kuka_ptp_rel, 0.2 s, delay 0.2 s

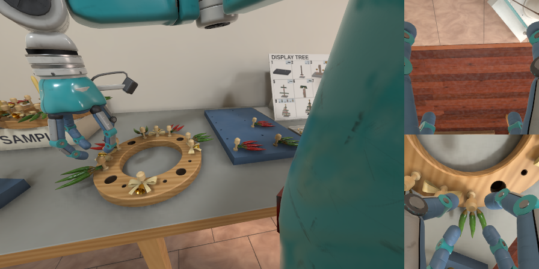R joints 84 43 -81 102 89 -80 -37, 437 -124 88, -1 0 -100, -39 92 0, 39, tips 0 -26 123, 26 0 123, 0 27 123, -26 0 123. L joints 130 99 -98 125 -55 98 -39, 304 347 338, 0 0 -100, 0 -100 0, 126, tips 0 73 123, 73 0 123, 0 -73 123, -73 0 123. Torso joints 416. Base. Head -53 29. Camera 132 -72 235, 53 -70 -48, -80 -61 0

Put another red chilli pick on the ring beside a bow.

R: PTP_REL {A1 -1.09, A2 6.60, A3 1.03, A4 5.81, A5 0.67, A6 -0.13, A7 14.74}
R: GRIP(39.3)
L: PTP_REL {A1 -0.03, A2 0.06, A3 -0.02, A4 0.00, A5 -0.03, A6 0.00, A7 -0.06}
